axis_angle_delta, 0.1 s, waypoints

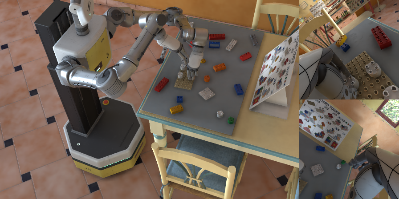R 562 -2 325, 0 0 -100, 100 0 0, 104, tips 9 -10 133, 25 112 135, 7 113 135, -11 113 131. L 590 169 40, 0 0 -100, -10 100 0, 14, tips 15 -31 134, 16 -73 135, 7 -49 68, -11 -47 60. Base. Camera 1070 -1174 1608, -31 55 -78, 91 41 -7

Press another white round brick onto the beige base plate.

right position: 0.0 -0.1 0.0; rotation: 0.69 -0.72 0.02 0.1
left position: 0.0 0.0 -0.9; rotation: -0.07 0.02 1.00 0.3; gripper: 0.0; thumb: 0.3 -3.2 -1.3; index: 0.5 3.1 -1.2; middle: 0.0 0.0 0.0; ring: 0.0 0.1 0.1
base: 0.0 0.0 0.0
